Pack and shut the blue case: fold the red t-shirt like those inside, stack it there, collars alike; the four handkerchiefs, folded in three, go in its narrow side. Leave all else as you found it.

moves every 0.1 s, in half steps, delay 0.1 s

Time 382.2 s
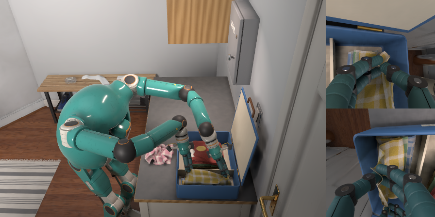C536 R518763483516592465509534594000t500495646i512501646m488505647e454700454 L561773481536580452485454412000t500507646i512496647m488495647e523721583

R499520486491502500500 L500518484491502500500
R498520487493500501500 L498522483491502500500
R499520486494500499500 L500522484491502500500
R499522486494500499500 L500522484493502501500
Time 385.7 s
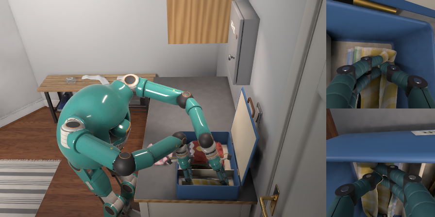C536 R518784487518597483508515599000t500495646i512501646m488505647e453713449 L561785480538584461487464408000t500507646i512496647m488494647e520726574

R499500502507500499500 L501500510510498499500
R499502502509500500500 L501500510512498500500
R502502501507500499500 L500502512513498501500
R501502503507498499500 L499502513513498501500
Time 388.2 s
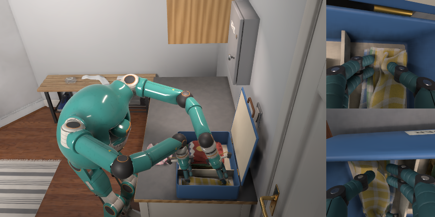C536 R518783489519598493507506600018t500482646i512517647m488517647e450715447 L562785486539589476490479403021t500519646i512482647m488482647e520723571

R501490507504500500500 L501492507507498499500
R500488509504498500500 L501490510506498501500
R500486509504498500500 L501488510504500500500
R501486507504500500500 L501488507504500500500
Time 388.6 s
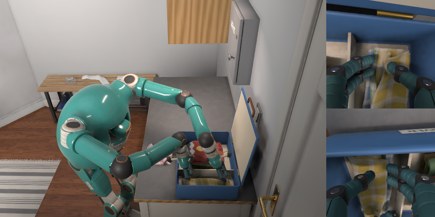C536 R518781490519598497506502600018t500482646i512517647m488517647e450714446 L562784487539590482491485402021t500519646i512482647m488482647e519721570

hold
L500498500
R500500500
hold
R500496500 L500496500
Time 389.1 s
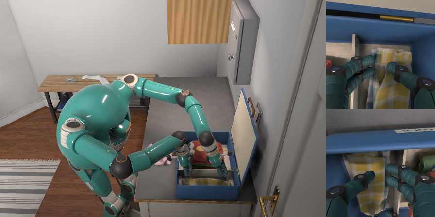C536 R519779491519598499506500600018t500482646i512517647m488517647e450714446 L562782488539591484491486401021t500519646i512482647m488482647e519720570

R499480502 L498480503498500499500
R497462501 L495462504496500500500
R497454501e495470497 L495454504496500500500
R495454502e495470497 L495454504496502500500
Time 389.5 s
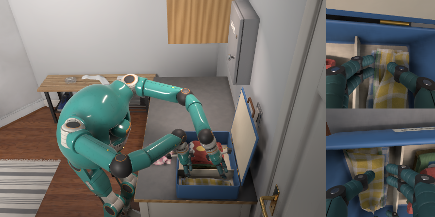C536 R518775492519598499506500600018t500482646i512517647m488517647e450711446 L562778489540590483491485402021t500519646i512482647m488482647e520718572

R492450502e493470496 L493450505496502500500
R487446502e493470496 L490446506
R487440502 L490442506496500503500
R487446502 L490446506495500502500e505468516
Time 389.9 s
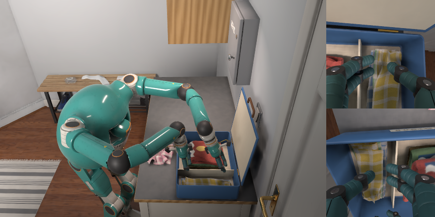C536 R517764492519598499506500600018t500482646i512517647m488517647e448705445 L560767490540589480490482402021t500519646i512482647m488482647e521713575

R492466502 L494466503
hold
R500500500 L500500500
hold
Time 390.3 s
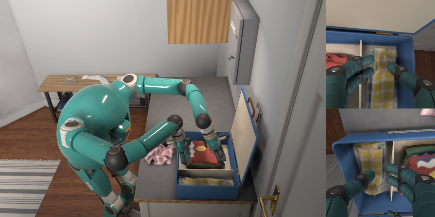C536 R515757492519598499506500600018t500482646i512517647m488517647e447701445 L559760491539589477490480403021t500519646i512482647m488482647e522709578

R499500502 L501502498t500495500i500505500m500505500
R483500509499494502500 L505516487494502499500i500506500m500506500
R468500517498488503500 L511530476489502496500t500494500i500506500m500506500
R462500520498486503500 L513538473487502495500t500494500i500506500m500506500
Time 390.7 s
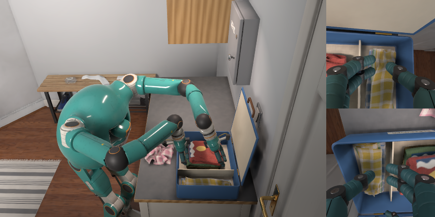C536 R513757493518598499505501600018t500482646i512517647m488517647e447701445 L559761489539589476490478403014t500516646i512485647m488485647e522710577

R462500520498486503500 L512538470486502497500t500495500i500506500m500506500
R461500522498486503500 L512538470486504497500t500494500i500506500m500506500
R461500522498486503500 L514536471485504494500t500495500i500506500m500506500
R462500520498486503500e495490497 L513538473485502494500t500497499i500503499m500503499
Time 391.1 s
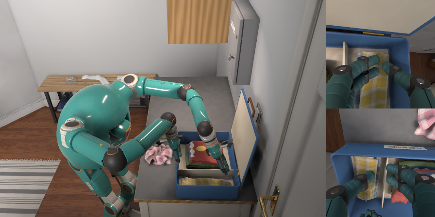C536 R505757498516599499494502600018t500482646i512517647m488517647e446700443 L562769483541585466487469406001t500510646i512492647m488492647e522716576

R462502520499486506500e495490497 L512538475487502495500t500493497i500507497m500507497
R460504523499484506500 L508536482492502498500t500488494i500510495m500510495
R458506527499482506500 L504534493t500486493i500512495m500512495
R456508526499480506500 L501536498t500493497i500506498m500506498
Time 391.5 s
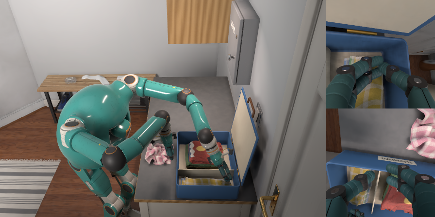C536 R496757502513599499483503599018t500482646i512517647m488517647e445699443 L564777477543580459485461409000t500505644i512497646m488497646e521722574

R456508526499480506500 L501536498t500499500i500501500m500501500
R454508525498480508500 L503536499
R458508522498482508500 L503532499
R475504516500488504500 L501520498t500493497i500505498m500506498
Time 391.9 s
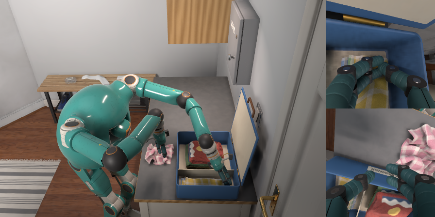C536 R487759508509600500469503595018t500482646i512517647m488517647e446700443 L565784477543580458485461409000t500505645i512497646m488497646e520726573

R492502507 Lt500488494i500510496m500510496
L500500500t500487493i500511495m500511495
Lt500487493
Lm500510495
hold
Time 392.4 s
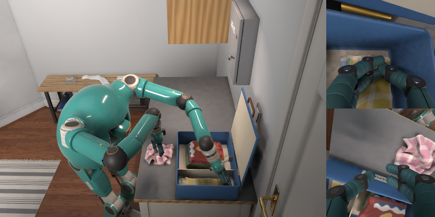C536 R483759510507600500464503593018t500482646i512517647m488517647e446700444 L565787477543580458484461409000t500503644i512498646m488498646e520728573

hold
R491502504499496502500 L501498507504498500500
R481506510499492502500 L502498513507498499500
R478508515499490502500 L501500514510498499500
R479508513500488504500 L500502516512496500500
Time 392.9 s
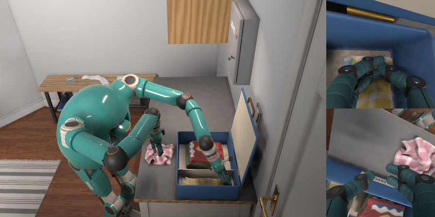C536 R482760511506600500461503592018t500482646i512517647m488517647e446700444 L565787478543581461485464408000t500503644i512498646m488498646e520727573

R477508512500488504500 L501500514512496500500
R477508512501490503500e503496504 L503498515512498500500
R480508512501490503500 L501498514512498500500
R483506511498490503500 L501500514512496500500
